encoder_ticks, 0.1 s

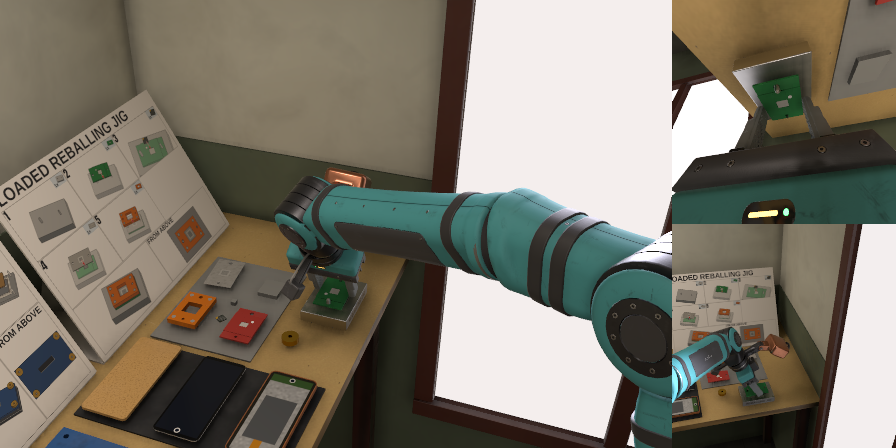R joints 20 14 97 -28 56 71, 759 -343 45, 10 -45 -89, 98 21 0, 50. Camera 227 512 800, 45 -72 -53, -85 -53 1
2273,2207,3157,1731,2688,2858,50

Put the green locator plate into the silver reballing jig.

2273,2210,3163,1729,2683,2863,46
